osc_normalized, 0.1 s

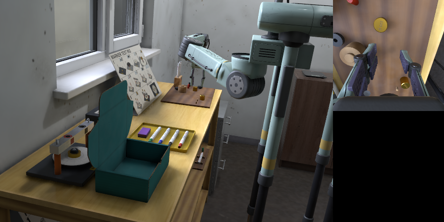R 494 -594 72, -1 1 -100, -100 -1 1, 45. Base. Camera 228 1289 521, 21 -92 -32, -97 -25 7

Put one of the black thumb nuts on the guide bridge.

[-0.011, -0.030, 0.000, 0.000, 0.000, 0.000, 0.25, 0.000, 0.000, 0.000]
